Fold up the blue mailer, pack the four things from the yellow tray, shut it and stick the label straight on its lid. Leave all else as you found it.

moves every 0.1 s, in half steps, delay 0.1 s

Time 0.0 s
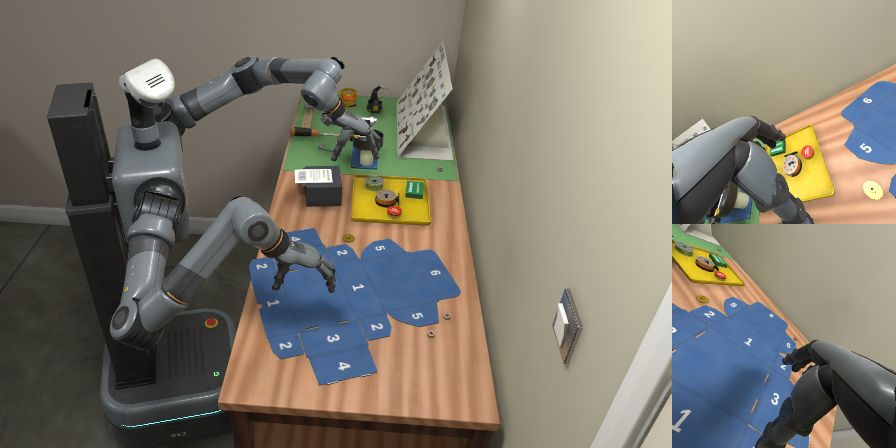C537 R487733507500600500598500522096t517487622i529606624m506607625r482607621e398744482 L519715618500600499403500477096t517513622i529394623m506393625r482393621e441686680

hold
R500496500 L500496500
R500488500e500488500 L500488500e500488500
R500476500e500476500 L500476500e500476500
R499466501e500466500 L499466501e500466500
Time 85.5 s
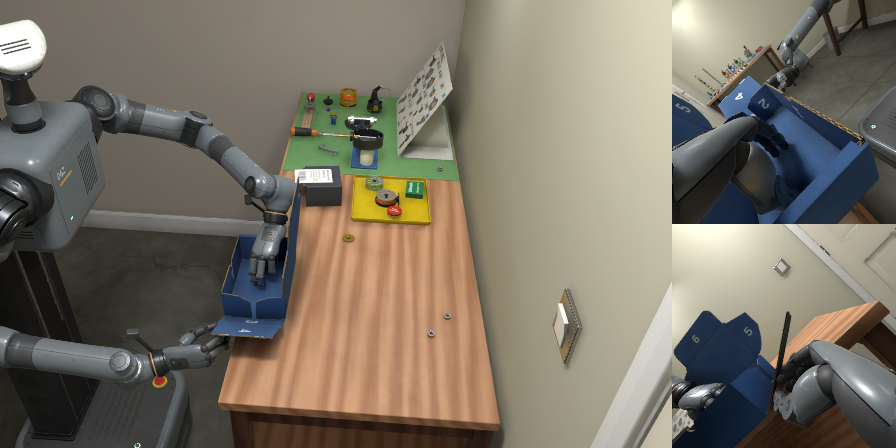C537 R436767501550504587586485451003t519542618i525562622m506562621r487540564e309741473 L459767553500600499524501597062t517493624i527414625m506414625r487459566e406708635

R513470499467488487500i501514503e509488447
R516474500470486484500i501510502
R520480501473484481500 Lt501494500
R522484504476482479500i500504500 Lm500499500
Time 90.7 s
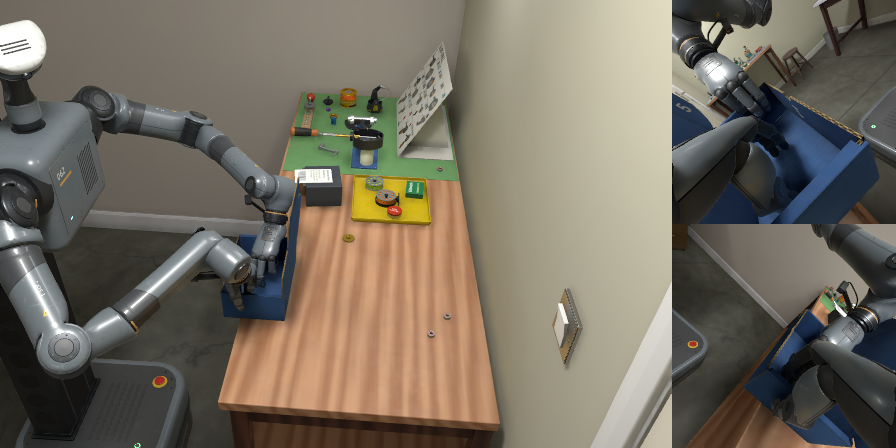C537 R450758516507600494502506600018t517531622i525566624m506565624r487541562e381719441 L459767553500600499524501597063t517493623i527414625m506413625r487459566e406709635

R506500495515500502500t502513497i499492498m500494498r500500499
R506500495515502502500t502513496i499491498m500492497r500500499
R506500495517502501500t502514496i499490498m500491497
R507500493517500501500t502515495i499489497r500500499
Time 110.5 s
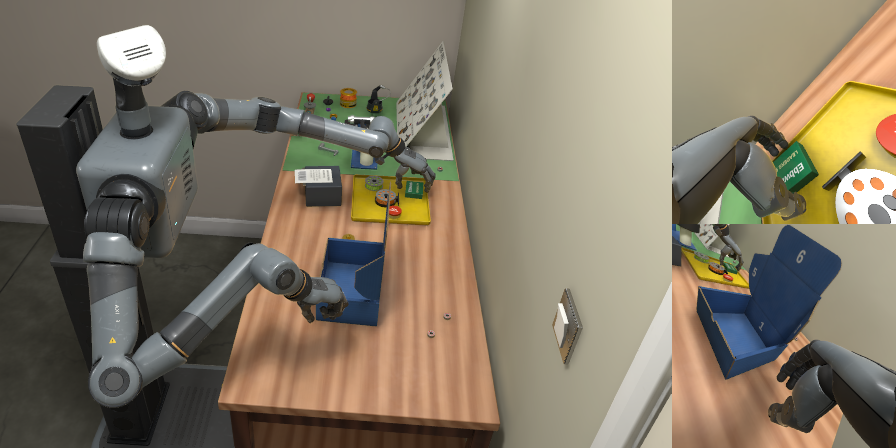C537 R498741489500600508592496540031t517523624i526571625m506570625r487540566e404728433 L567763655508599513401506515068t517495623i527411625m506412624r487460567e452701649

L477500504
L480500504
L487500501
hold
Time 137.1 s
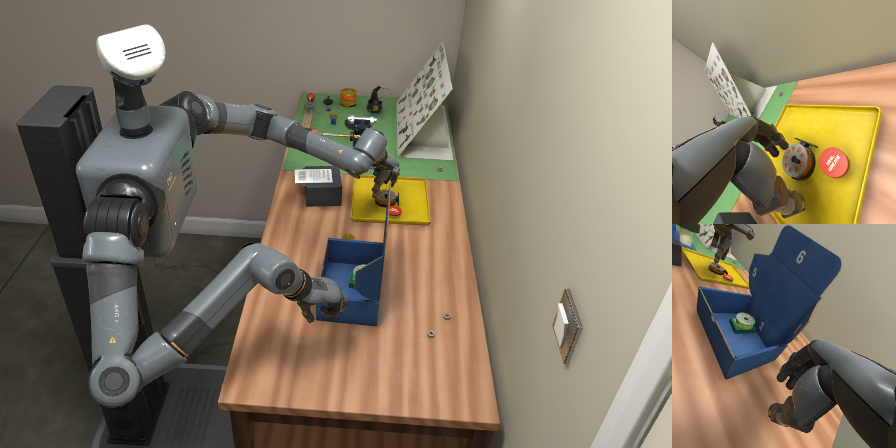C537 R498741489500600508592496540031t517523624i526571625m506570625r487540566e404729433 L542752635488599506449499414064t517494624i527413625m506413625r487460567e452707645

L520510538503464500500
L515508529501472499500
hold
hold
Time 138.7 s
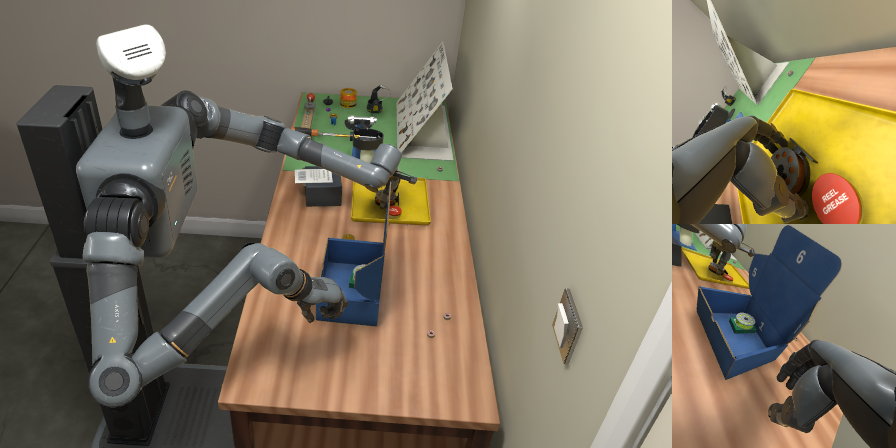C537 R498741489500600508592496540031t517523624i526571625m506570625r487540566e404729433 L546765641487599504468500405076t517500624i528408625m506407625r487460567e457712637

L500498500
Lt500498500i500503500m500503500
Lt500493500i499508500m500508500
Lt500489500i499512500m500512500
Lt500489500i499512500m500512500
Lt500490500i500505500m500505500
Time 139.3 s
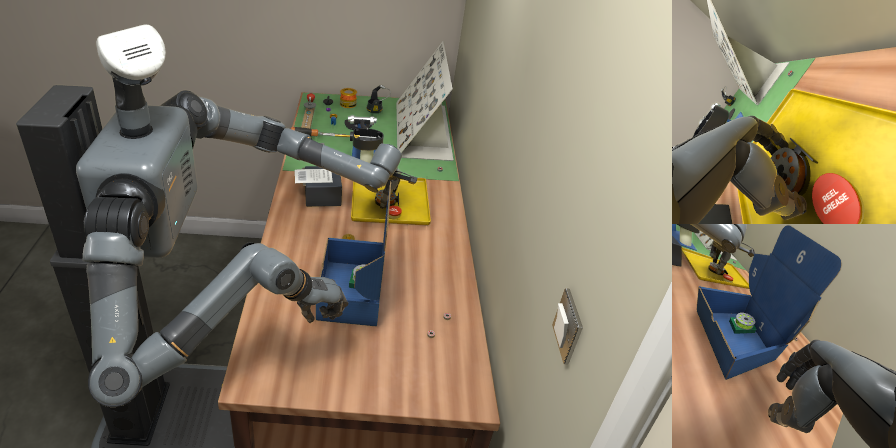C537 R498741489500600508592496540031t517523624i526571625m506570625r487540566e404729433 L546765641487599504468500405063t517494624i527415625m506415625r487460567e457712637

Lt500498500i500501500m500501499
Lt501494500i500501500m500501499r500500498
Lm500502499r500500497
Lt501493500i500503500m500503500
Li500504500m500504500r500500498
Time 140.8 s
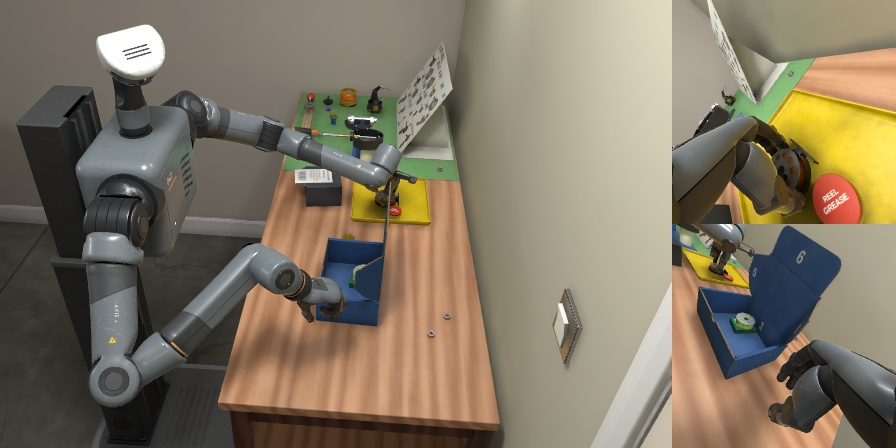C537 R498741489500600508592496540031t517523624i526571625m506570625r487540566e404729433 L546765642487599504468500405058t517492624i527418625m506418625r487459562e457711637

L492436485500506500500
L482446468500514500500
L471460446500524500500
L461470425500534500500
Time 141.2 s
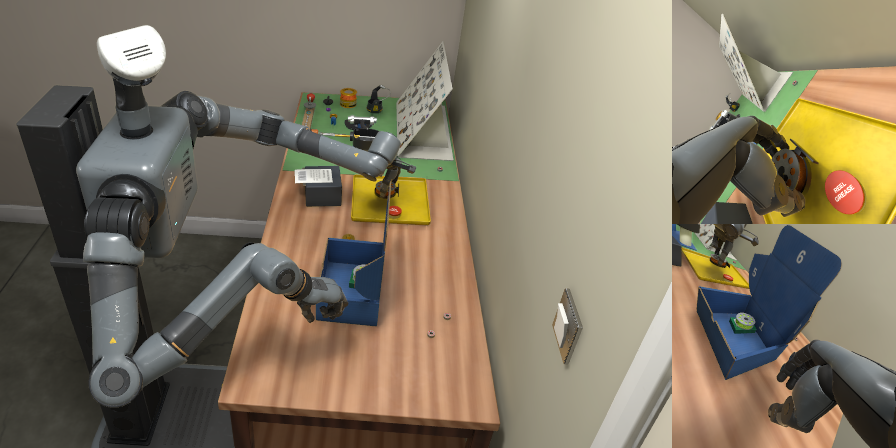C537 R498741489500600508592496540031t517523624i526571625m506570625r487540566e404729433 L545753638487599505463500407058t517492624i527418625m506418625r487459562e455708642

L456476417500538500500e475500523
L454476415500538500500e479496519
L454476415499538501500e485498513
L457478415499538501500
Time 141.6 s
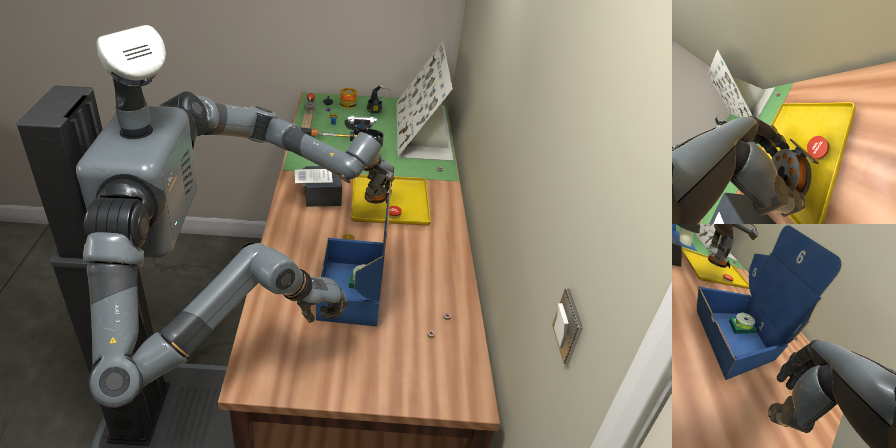C537 R498741489500600508592496540031t517523624i526571625m506570625r487540566e404729433 L535748621490599509439500421058t517492624i527418625m506418625r487459562e450708646

L456478414499538501500
R500498500 L456476414501538501500t499493500
L461482414501538501500
L470486412499536501500e513502488
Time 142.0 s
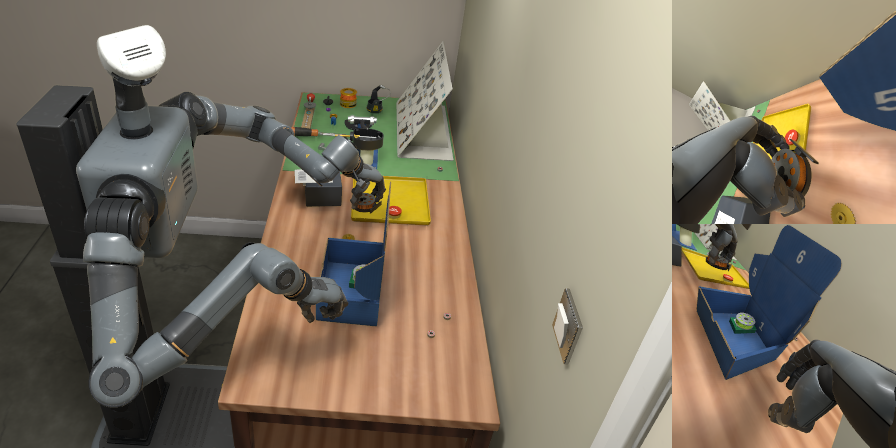C537 R498741489500600508592496540031t517523624i526571625m506570625r487540566e404729433 L526743602492599512419500442058t517492624i527418625m506418625r487459562e448709647

L479492409499536501500e521502481
L486498408500536500500e526506475
L489502409500536500500e526510469
L490502407499536501500t501493499r500500499e528508465
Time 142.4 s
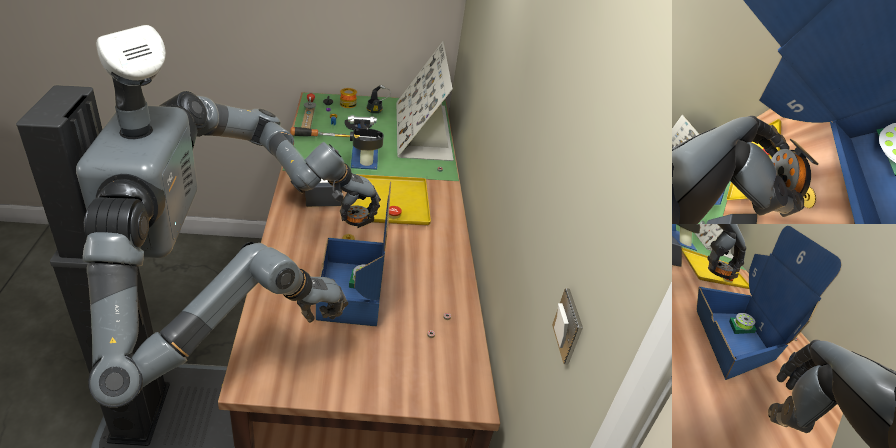C537 R498741489500600508592496540031t517523624i526571625m506570625r487540566e404729433 L520741580495599514405500470058t516492624i527418625m506418625r487459562e454711641

L492502406499536501500e529506464
L492504406499536499500e529506461
L491504409499536499500e529504461
L491502409499536501500e528502459
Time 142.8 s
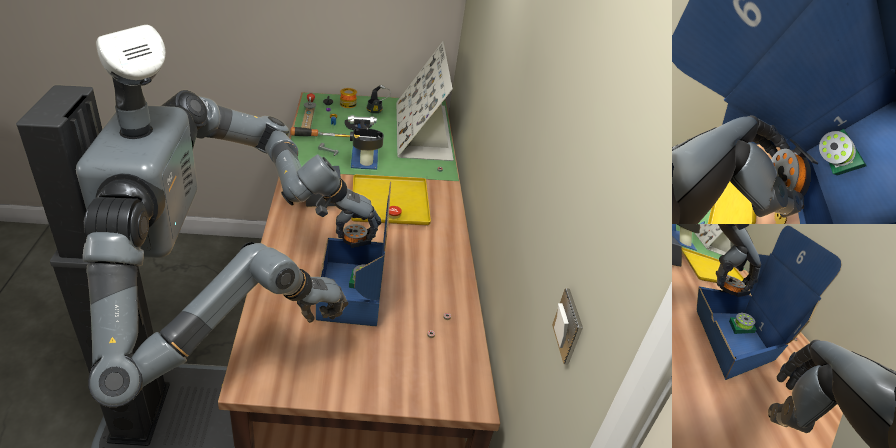C537 R498741489500600508592496540031t517523624i526571625m506570625r487540566e404729433 L519742559499599514400500497058t516492623i527418625m506418625r487459561e461712632

L490502407499534501500e527502455
L490502407499534499500e526500453
L490504410499536499500e524498455
L491504417500534500500
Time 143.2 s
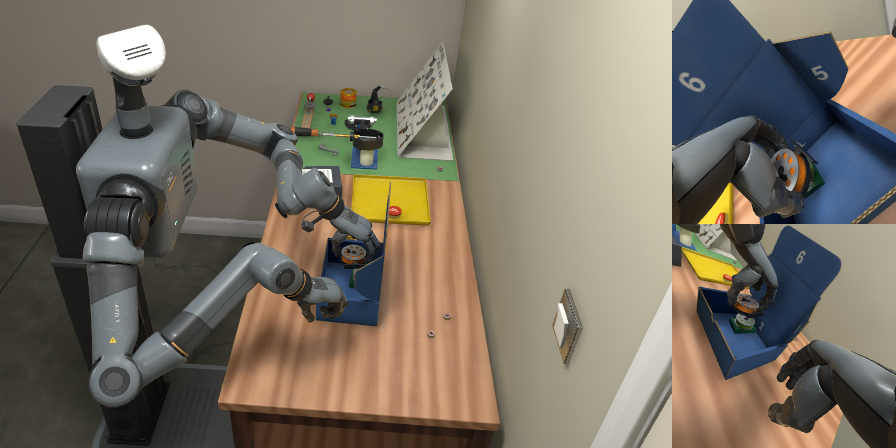C537 R498741489500600508592496540031t517523624i526571625m506570625r487540566e404729433 L517743539503599514403499524058t516492623i527418625m506418625r487459561e467711622

L495502449500520500500
L498498483
Lt502493500
L500498503497500500500
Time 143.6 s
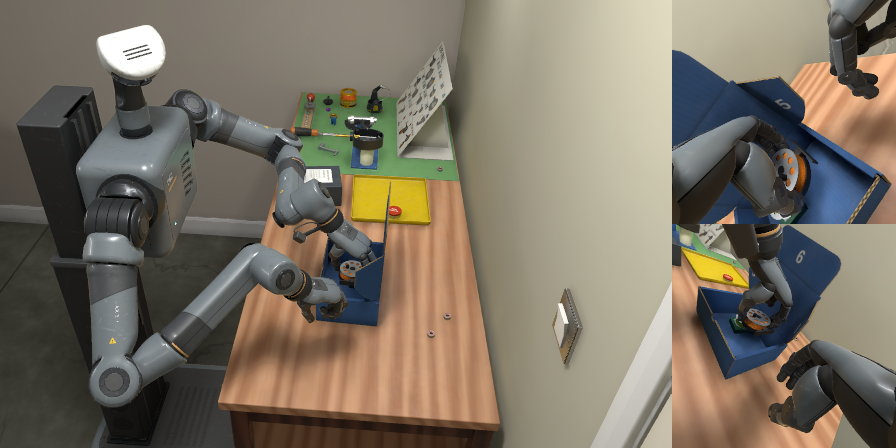C537 R498741489500600508592496540031t517523624i526571625m506570625r487540566e404729433 L516744529504599514407499536058t516492623i527418625m506418625r487459561e469711618

hold
hold
L497528500
L497556500t499493500i500504499
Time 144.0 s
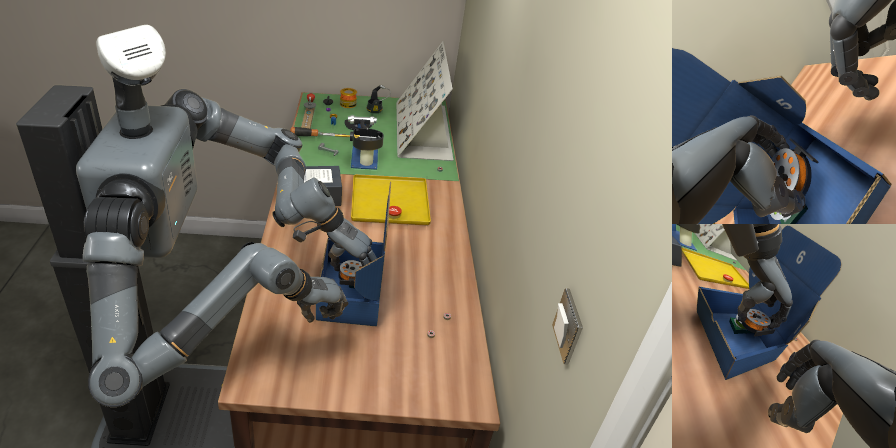C537 R498741489500600508592496540031t517523624i526571625m506570625r487540566e404729433 L516744529505599513407500536058t518492623i527417625m506418625r487459561e468712618

L497562500
L499552501
L497540500
L497528500
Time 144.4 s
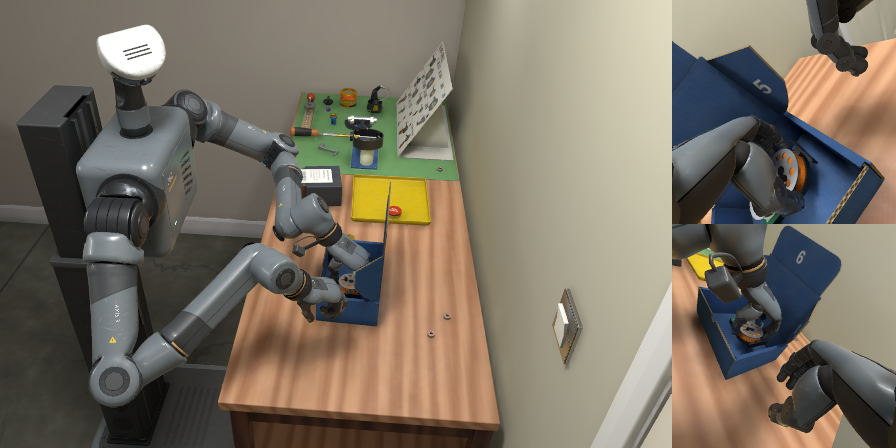C537 R498741489500600508592496540031t517523624i526571625m506570625r487540566e404729433 L516757530504599513407499536058t517492623i527418624m506418625r487459561e465717618

L499524501
L500524500t501490500i500506500m500506499e500502500
L501522499t501488500i500507500r500500499
L500520500
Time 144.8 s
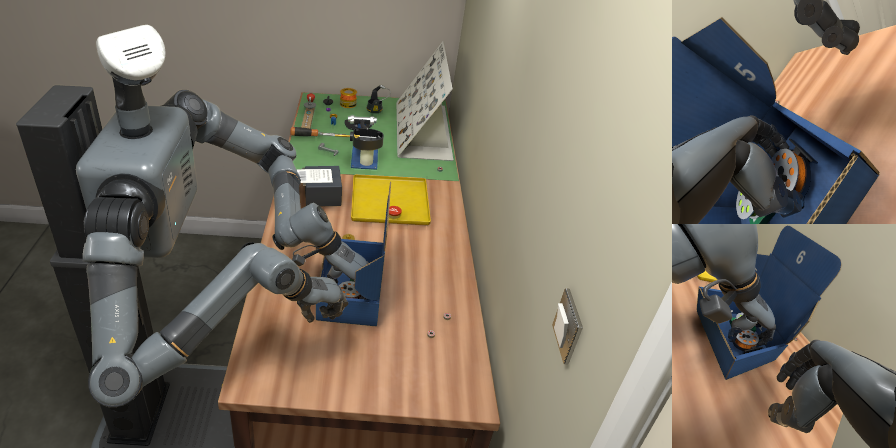C537 R498741489500600508592496540031t517523624i526571625m506570625r487540566e404729433 L515762529504599513407499536057t517492623i527418624m506418625r487459561e464718618

L500512500
hold
Lt501487500i500507500m500506499r500499499
Lt501486499i500508499m500507498r500499498
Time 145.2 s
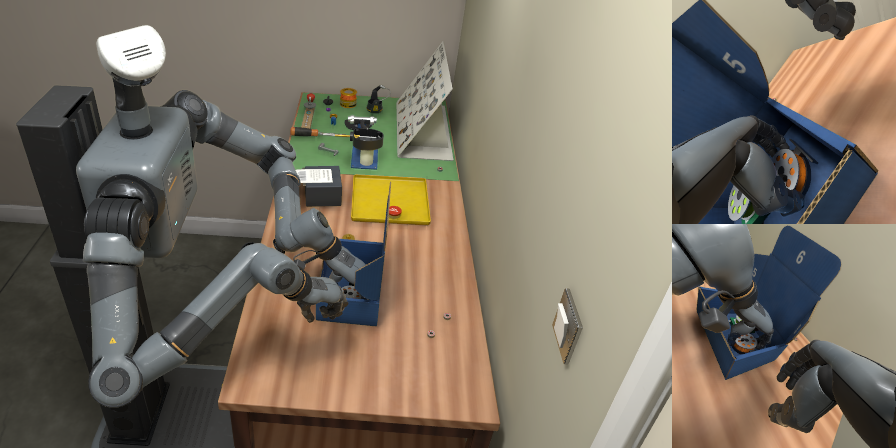C537 R498741489500600508592496540031t517523624i526571625m506570625r487540566e404729433 L516765529504599513407499536057t517491624i527418625m506419625r487459560e464718618

Lt501485499
Lt501484498i499509499m500508498
L499500501t501492500i500504500m500504500
Lt500500501i500499500m500499500r500500501
Lt500501500i500499500
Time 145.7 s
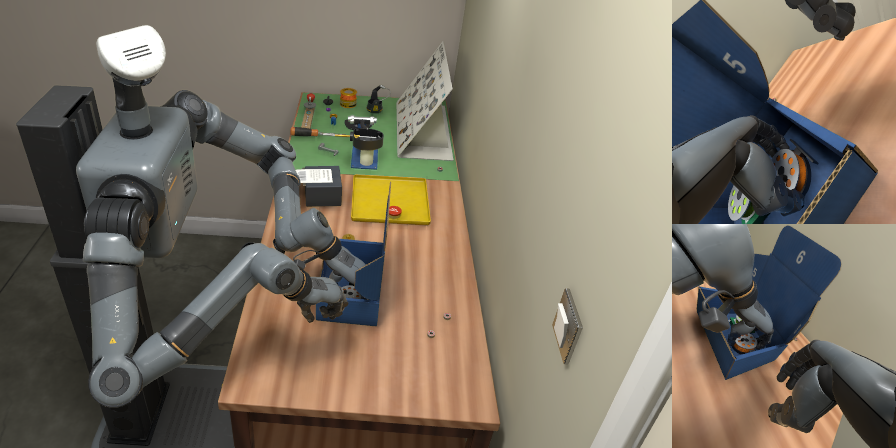C537 R498741489500600508592496540031t517523624i526571625m506570625r487540566e404729433 L516765529504599513407499536056t517491624i527419625m506419625r487458558e464718618

Lt500501500i500498500m500498500
Lt500502499i500498500m500497500
Lt500503500i500497500m500497500
Li500496500m500495500r500501501
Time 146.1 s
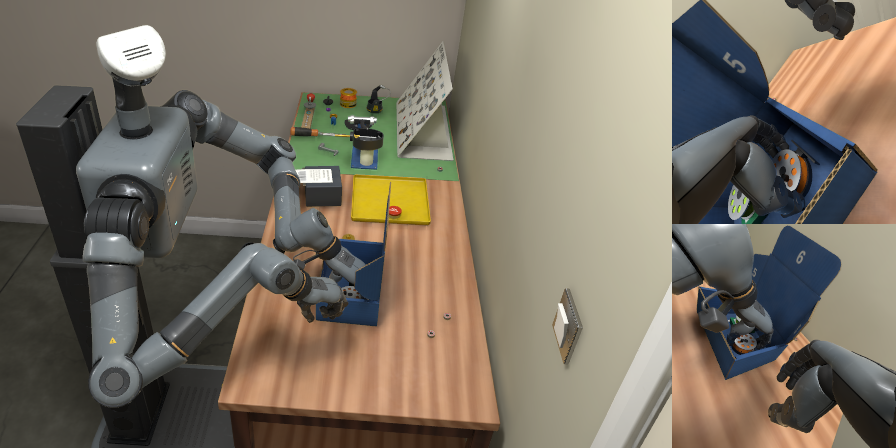C537 R498741489500600508592496540031t517523624i526571625m506570625r487540566e404729433 L516765529504599513407499536061t517494624i527416625m506416625r487458559e464718619

Lt500501500r500501504
Lt500499500r500501505
Li500499500r500501505
hold
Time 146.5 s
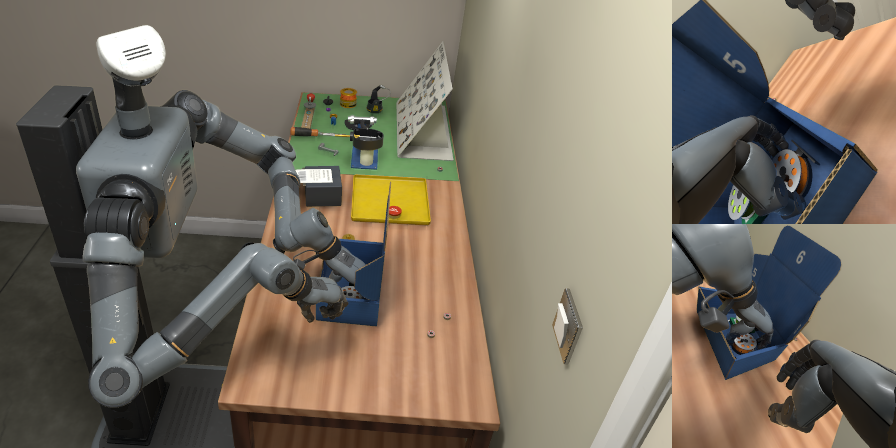C537 R498741489500600508592496540031t517523624i526571625m506570625r487540566e404729433 L516765530504599513407499536066t517495624i527413625m506412625r487459564e464718619

Lr500500502
hold
L500498500r500500501
L500488500
L500472500
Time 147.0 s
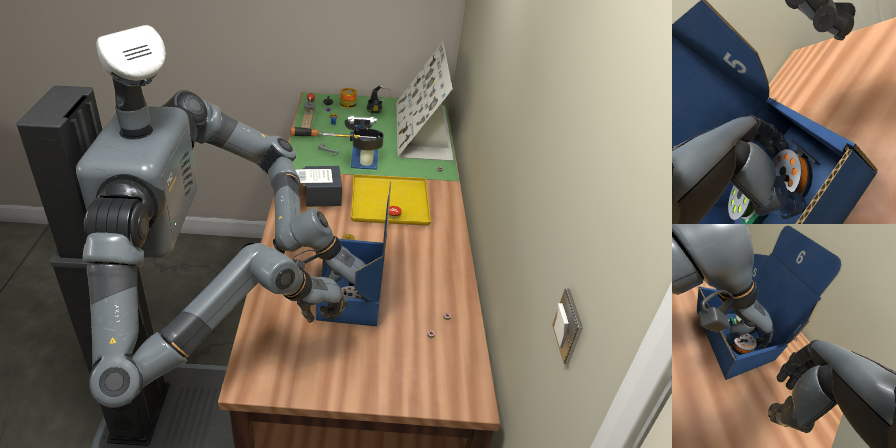C537 R498741489500600508592496540031t517523624i526571625m506570625r487540566e404729433 L515764530504599513407499536066t517495624i527413625m506412625r487460566e464718619

L500462500
L500456500
L500442503
L499424508e518470505
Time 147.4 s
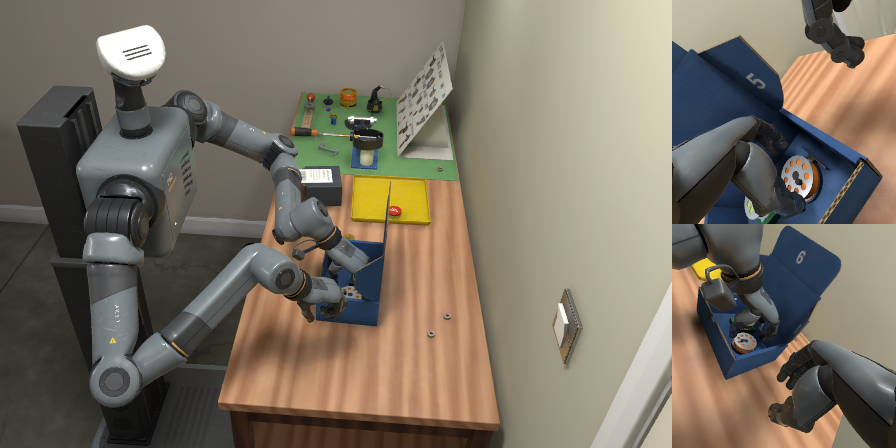C537 R498741489500600508592496540031t517523624i526571625m506570625r487540566e404729433 L516754530504599513407500536066t517495624i527413625m506412625r487460567e466715619

L502430533
L507460571501502501500
L510484598
L512494610
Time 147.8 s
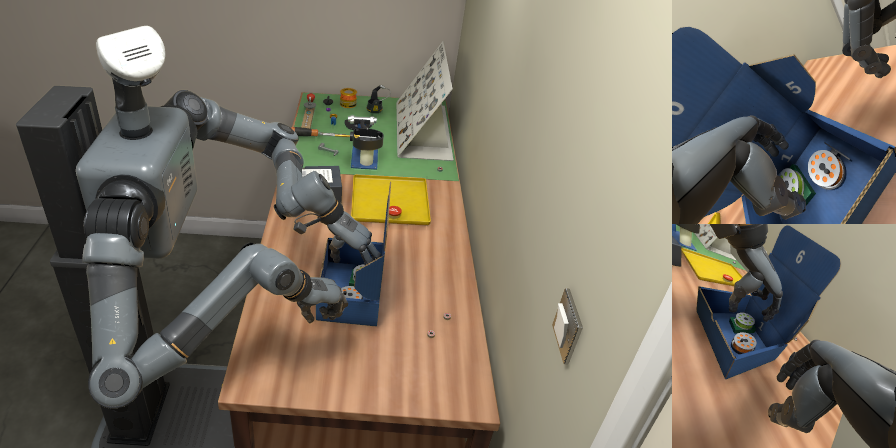C537 R498741489500600508592496540031t517523624i526571625m506570625r487540566e404729433 L516744540504599513407499537066t517495624i527413625m506412625r487460567e466711626

L510496608500502500500
L510496608501502501500e444462584
L510496608501502501500
L512494610
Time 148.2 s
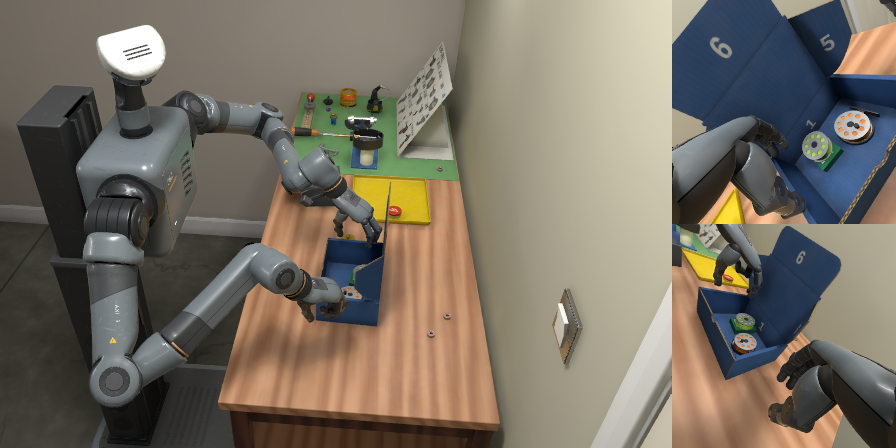C537 R498741489500600508592496540031t517523624i526571625m506570625r487540566e404729433 L519742567504599514408499538066t517495624i527413625m506412625r487460567e451703649

L512496610499502501500
L513498608
L522502601501502501500
L537510593
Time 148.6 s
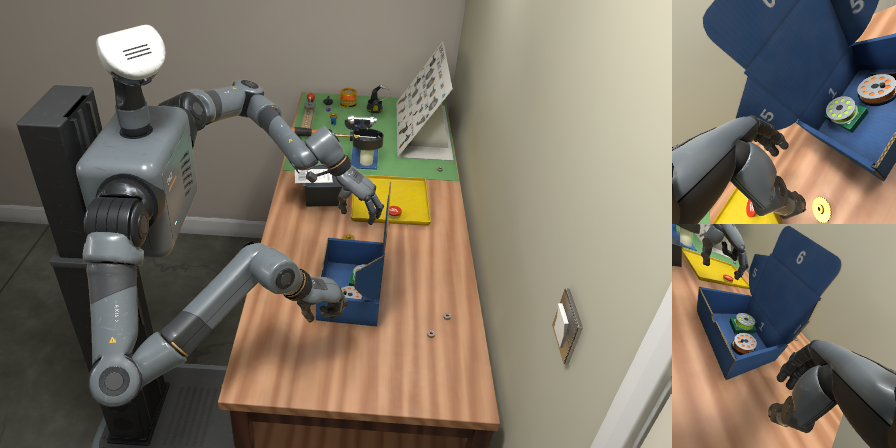C537 R498741489500600508592496540031t517523624i526571625m506570625r487540566e404729433 L521742588504599513408498540066t517495624i527413625m506412625r487460567e440694659

L553520584501502501500
L565528576e507492499
L572530572500502500500
L574530571
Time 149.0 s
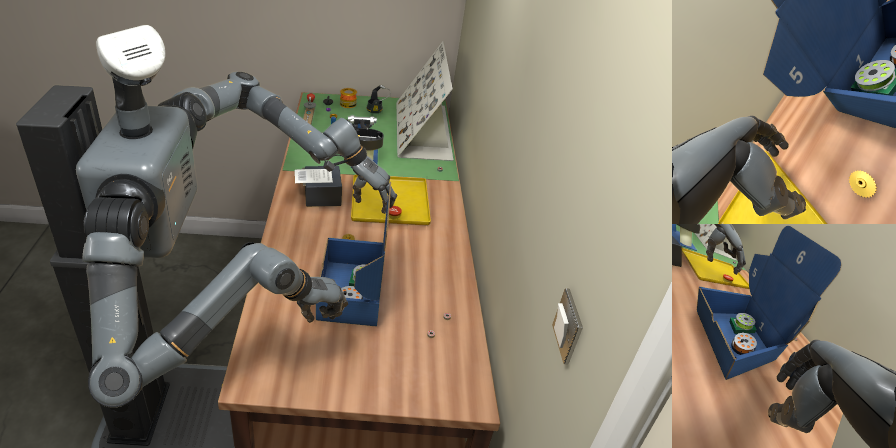C537 R498741489500600508592496540031t517523624i526571625m506570625r487540566e404729433 L533747606503599514409497541066t517495624i527413625m506412625r487460567e437689661

L571532571501502499500
L571532571501504499500
L556524554
L525510526
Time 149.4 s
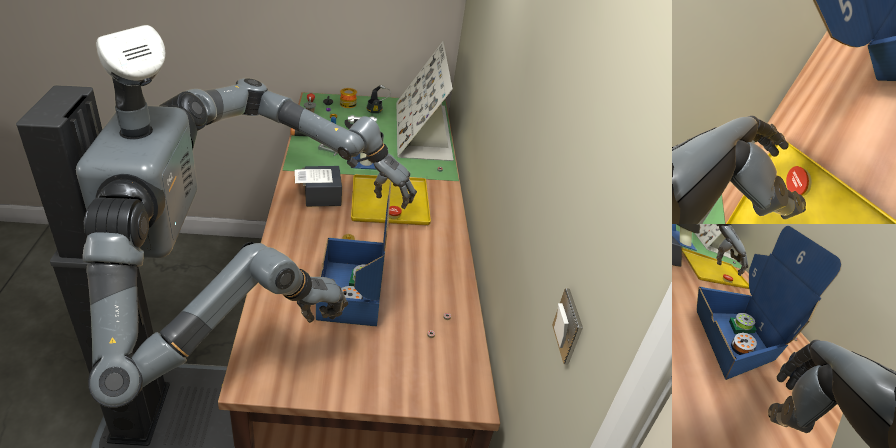C537 R498741489500600508592496540031t517523624i526571625m506570625r487540566e404729433 L549753622503599514410497543066t517495624i527413625m506412625r487460567e443693658

hold
hold
hold
hold
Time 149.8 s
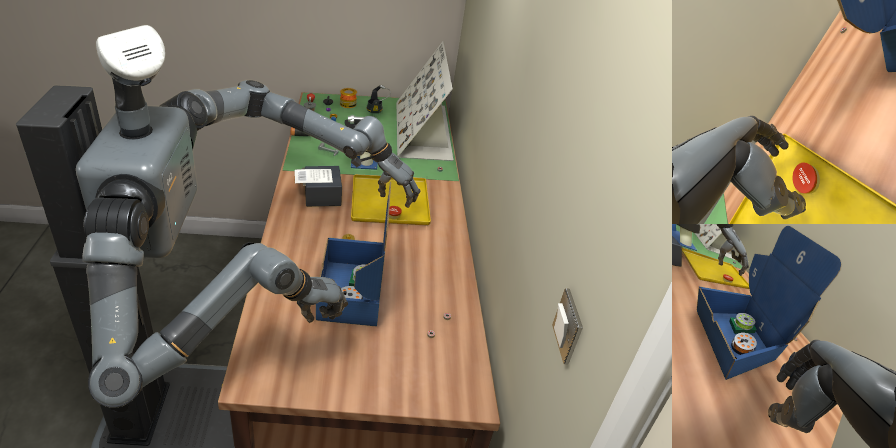C537 R498741489500600508592496540031t517523624i526571625m506570625r487540566e404729433 L551754623503599514410497544066t517495624i527413625m506412625r487460567e445693656

L500518500t500498500i500503500m500503500
L496532501i500501500m500501500
L496534501t500493500i500504500m500504500r500500499
L499528501t500501500i500501500m500501500r500500501
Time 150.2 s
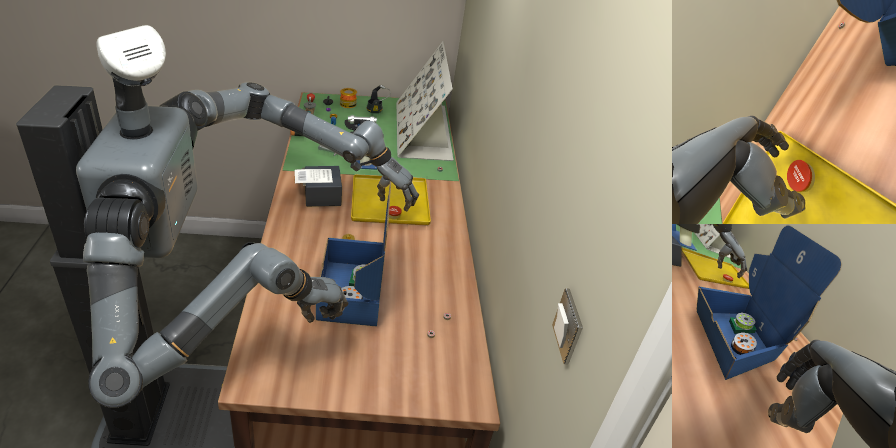C537 R498741489500600508592496540031t517523624i526571625m506570625r487540566e404729433 L550759624503599514410497543062t517492624i527414625m506414625r487460566e444696656

L499526501t500495500i500504500m500504500r500500499
L497524500t500501500i500501500m500501500r500500501
L499522499t500499500i500499500
L500520500t500501500i500499500m500499500
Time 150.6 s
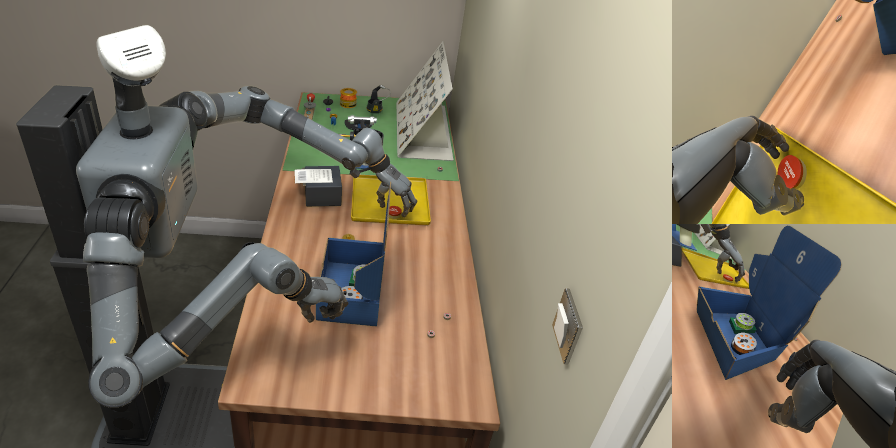C537 R498741489500600508592496540031t517523624i526571625m506570625r487540566e404729433 L550764624503599514410497543057t517490624i527417625m506416625r487460567e444698655

L500512500i500499500
hold
hold
Lt500495500i499506500m500506500
Lt500489500i499511500m500511500
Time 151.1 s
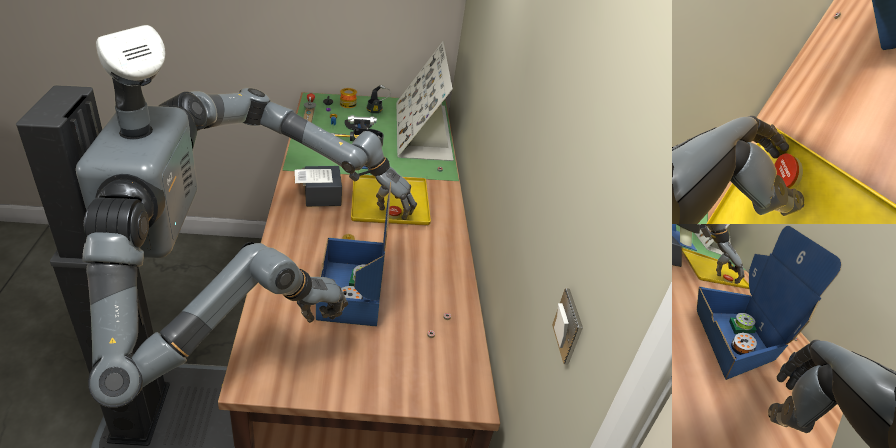C537 R498741489500600508592496540031t517523624i526571625m506570625r487540566e404729433 L550766624504599514410497543058t517491624i527416625m506416625r487460567e444699655

Lt500489500i499512500m500512500
Lt500490500i499512500m500511500
Lt500502500i500505500m500501500
Lt500499499i500500499m500501499r500500499
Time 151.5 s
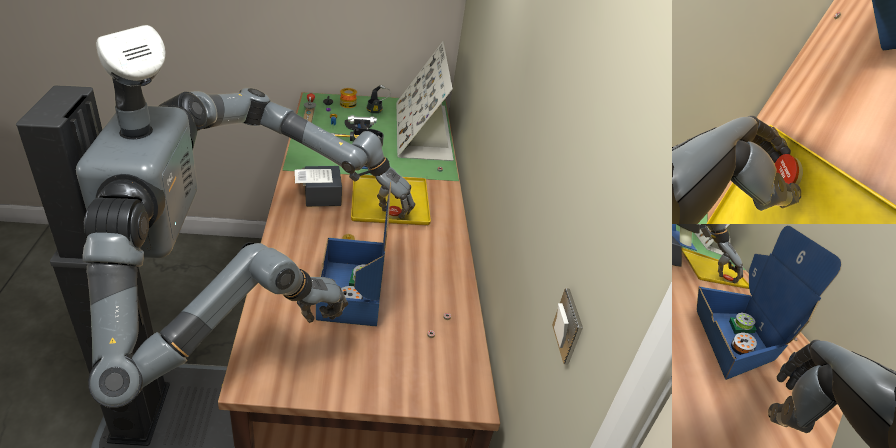C537 R498741489500600508592496540031t517523624i526571625m506570625r487540566e404729433 L550766623504599514410497543039t516483624i526427625m506427625r487460567e444699655

Lt501493498i500501499m500502498r500500498
Lt501488498i500502499m500505498r500500497
Li500504500r500500497
Lt501490499i500505500m500506499r500500497
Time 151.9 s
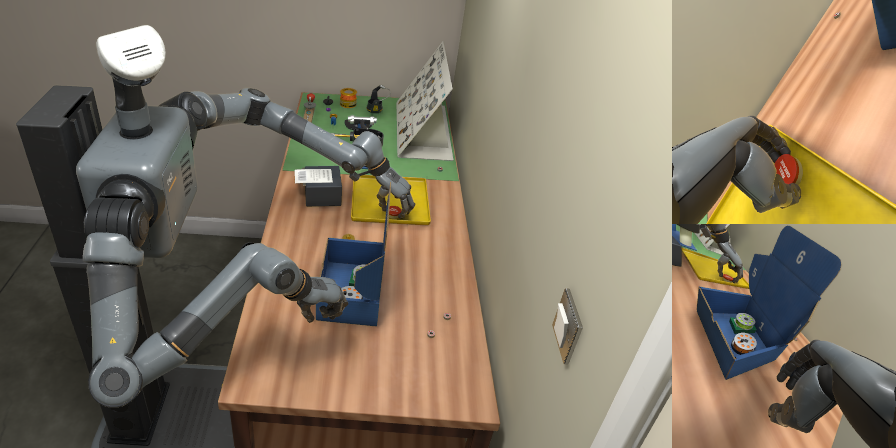C537 R498741489500600508592496540031t517523624i526571625m506570625r487540566e404729433 L550766623503599514410497543039t517482623i526427624m506426624r487460565e444699655

Lr500500497
Lr500500497
Lr500500497
hold
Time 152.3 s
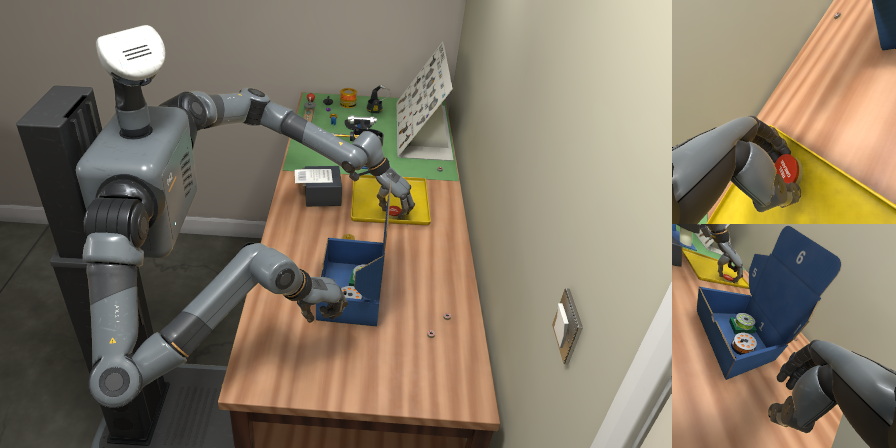C537 R498741489500600508592496540031t517523624i526571625m506570625r487540566e404729433 L550766623503599514410497543038t517482623i526427625m506427625r487460562e444699655

Lr500499497
hold
hold
L500472500r500499498
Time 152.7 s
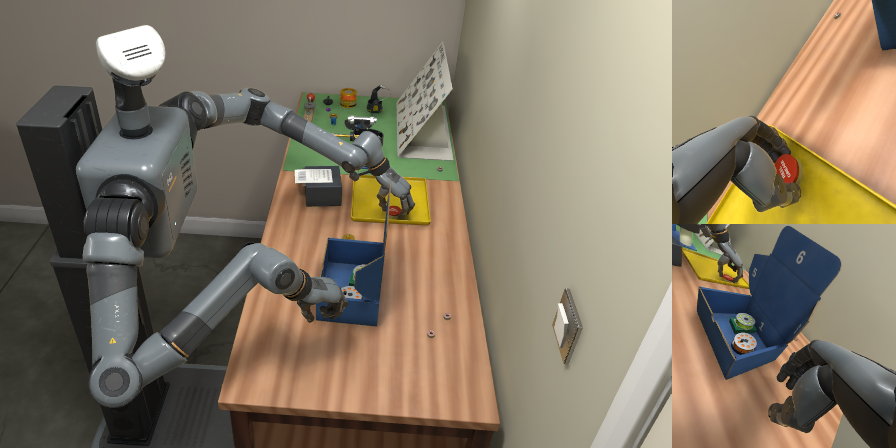C537 R498741489500600508592496540031t517523624i526571625m506570625r487540566e404729433 L550766623503599514410497543038t517482623i526427625m506427625r487459558e444699655

L499444499
L491434490500506500500
L477442477501514501500
L460452461501524501500
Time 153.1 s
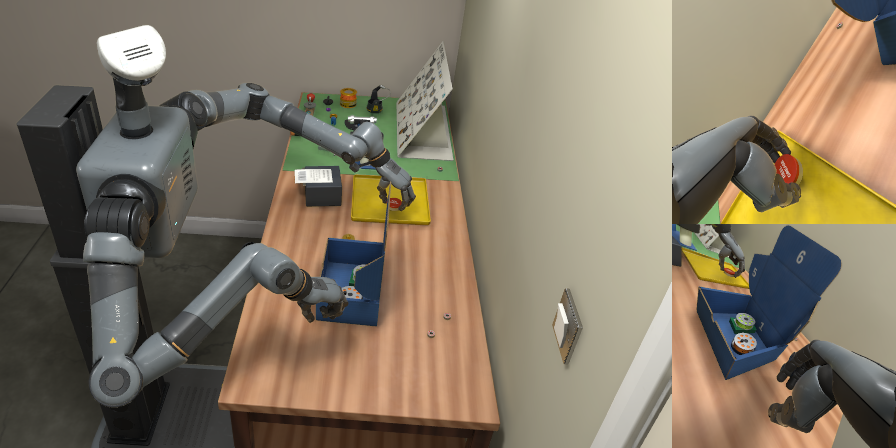C537 R498741489500600508592496540031t517523624i526571625m506570625r487540566e404729433 L548755622504599514411497546038t517482623i526427625m506427625r486458556e443693658

L445462444500534500500
L439466440500538500500e476464518
L439466437501538501500e487466512
L440468433500540503500e491472508
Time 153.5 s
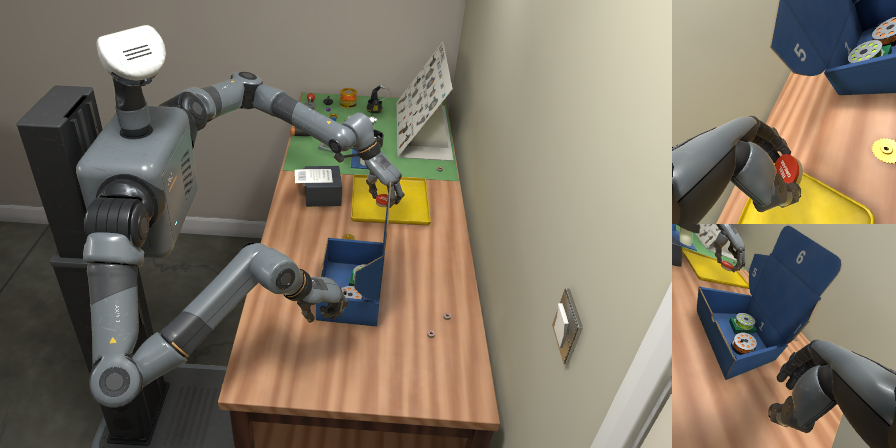C537 R498741489500600508592496540031t517523624i526571625m506570625r487540566e404729433 L537747610507599514426496567038t517482623i526427625m506427625r486458556e438686661

L443472433500540503500
L451480429501538501500
L457488421500538500500
L463498416499538501500
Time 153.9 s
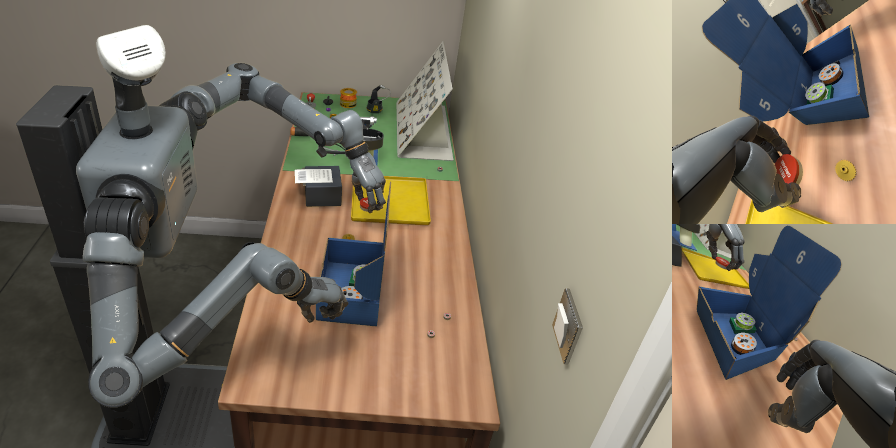C537 R498741489500600508592496540031t517523624i526571625m506570625r487540566e404729433 L526742597509599513445495584038t517482623i526427625m506427625r486458556e438683662

L466502413501538501500
L467506412501538501500
L470506412500538500500t500490499r500499500
L467504412500538500500
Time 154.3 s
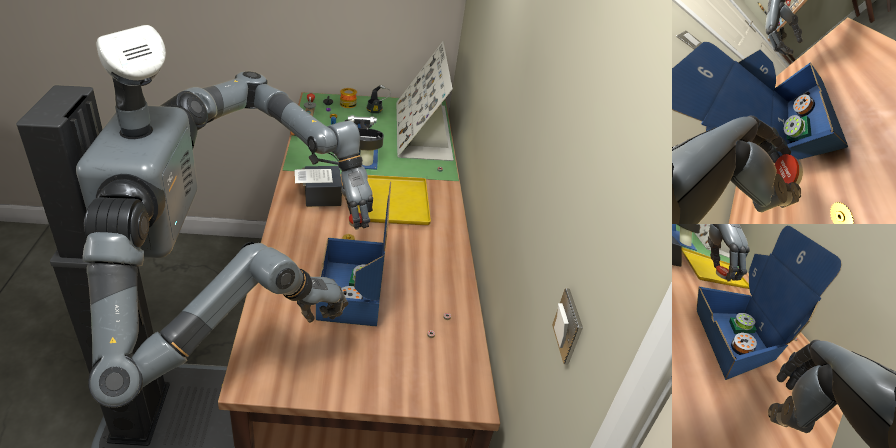C537 R498741489500600508592496540031t517523624i526571625m506570625r487540566e404729433 L518742578512599510472494596038t517482623i526427625m506427625r486458556e444689658

L467504412501538501500
L467504412501538501500
L470506417500534500500
L483504451500520500500
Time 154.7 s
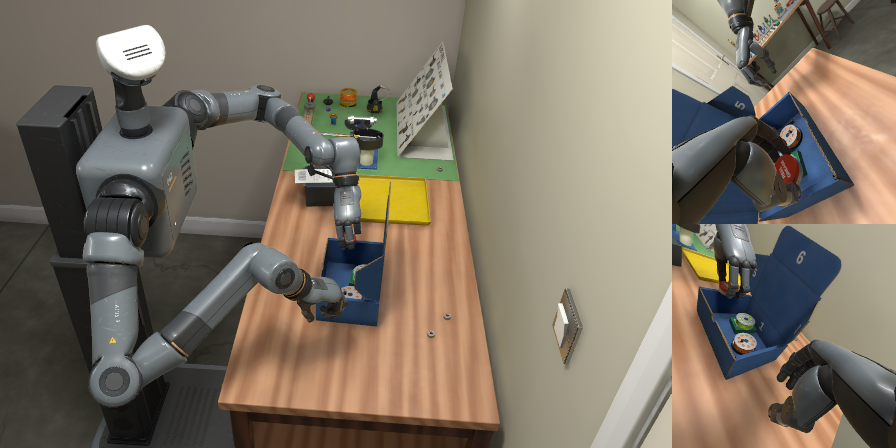C537 R498741489500600508592496540031t517523624i526571625m506570625r487540566e404729433 L510743556514599506504493600038t516482624i526427625m506427625r486457556e457696647

L494500484
hold
hold
hold
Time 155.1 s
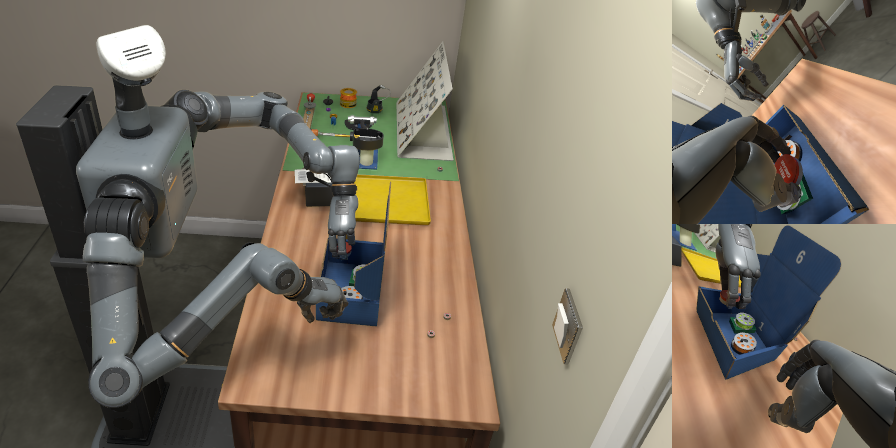C537 R498741489500600508592496540031t517523624i526571625m506570625r487540566e404729433 L509744552514599506510493599038t516482624i526427625m506427625r486457556e458697645

hold
L500528500
L497558500500502500500e494514500
L496564501e493518498
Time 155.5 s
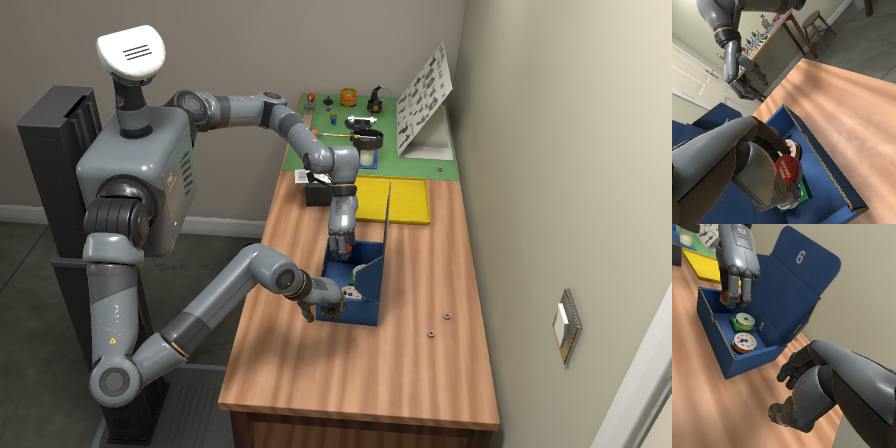C537 R498741489500600508592496540031t517523624i526571625m506570625r487540566e404729433 L509746552514599506510493599038t516482624i526427625m506427625r486457556e458698645

L499554501
L497542500
L499530501
L500526500
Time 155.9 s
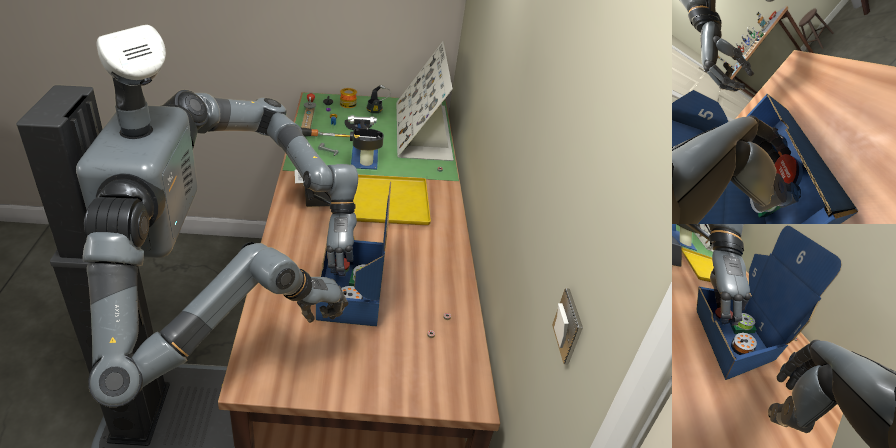C537 R498741489500600508592496540031t517523624i526571625m506570625r487540566e404729433 L508758552514599505511493599038t516482624i526427625m506427625r486457556e456702644

L500524500
L500524500
L500522500
L499512499
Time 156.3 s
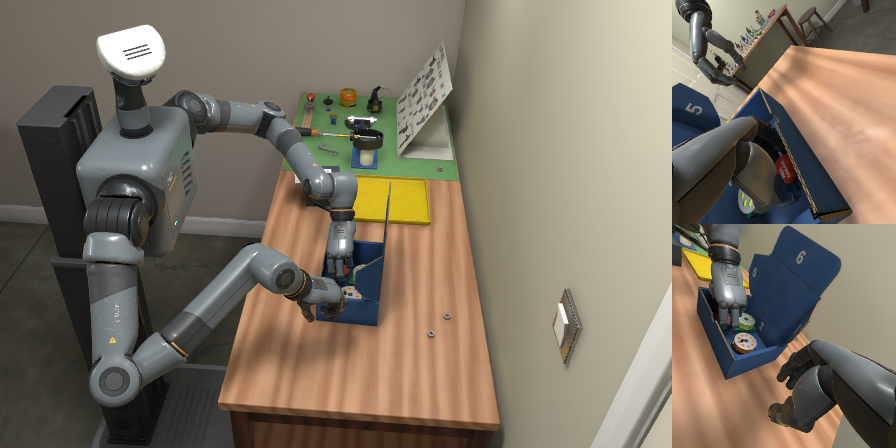C537 R498741489500600508592496540031t517523624i526571625m506570625r487540566e404729433 L509764552514599505511493599038t516482624i526427625m506427625r486457556e456704644

hold
L499500501
hold
hold
hold
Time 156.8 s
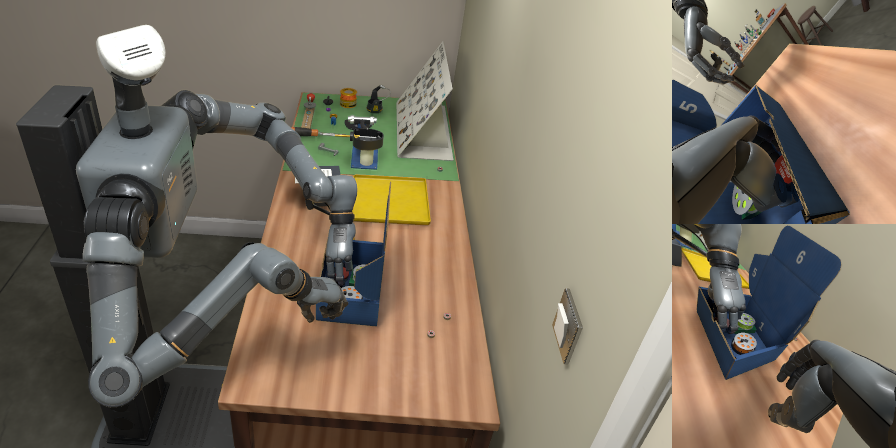C537 R498741489500600508592496540031t517523624i526571625m506570625r487540566e404729433 L508765552514599505511493599038t516482624i526427625m506427625r486457556e455705643

R524500470500506500500 L500500500t500495499i500502499m500503499
R549500438500512500500 Lt500499500i500501500m500501500
R558500427500516500500 Lt500501500i500499500m500499500
R558500427500516500500 Lt500501500i500498500m500498500
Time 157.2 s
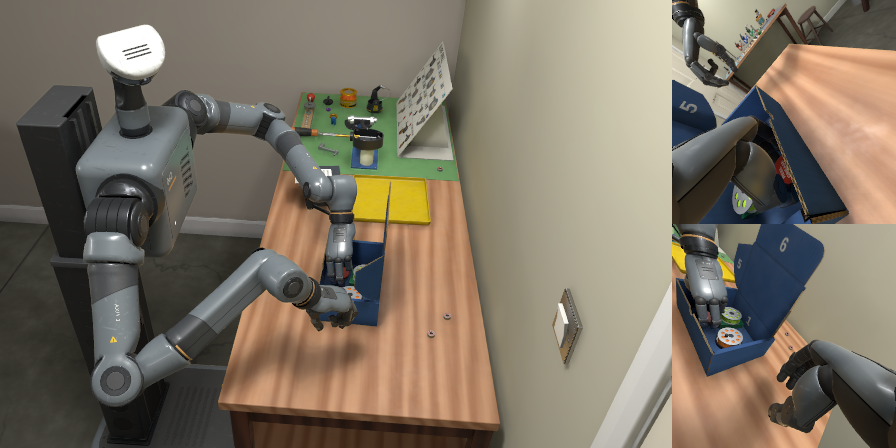C537 R505741481501600508594497534031t517523624i526571625m506570625r487540566e406728433 L508766552514599505511493599040t516483624i526427625m506426625r486457556e455705643

R560498429499516499500 L500494500t500502500i500497500m500497500
R554498434499514499500 L500486500t500503500i500497500m500497500
R531498459500510500500 L500474500t500504500i500495500m500496500r500502504
R509500486 L500462500t500502500r500503506
